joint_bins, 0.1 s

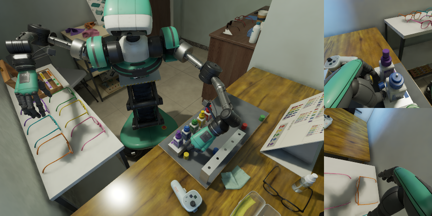R joints 56 119 -20 119 110 -63 18, 444 -398 277, 0 0 -100, 100 0 0, 96, tips 15 -12 123, 21 106 124, 4 106 125, -13 107 122, -28 104 102. L joints 87 34 -61 54 111 -83 -33, 623 157 64, -42 -26 -87, -54 84 1, 14, tips 15 -26 124, 15 -68 126, 6 -44 74, -10 -40 66, -21 -39 59. Torso joints 133. Base. Camera 1017 -14 706, -70 11 -70, 21 98 -5

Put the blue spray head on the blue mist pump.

128 128 128 128 128 128 128 255 128 128 128 128 128 128 128 128 128 128 128 128 128 128 128 128 128 128 128 128 128 128 38 128 128 128 128 128 128 128 128 128 128 128 128 128 128 128 128 128 128 128
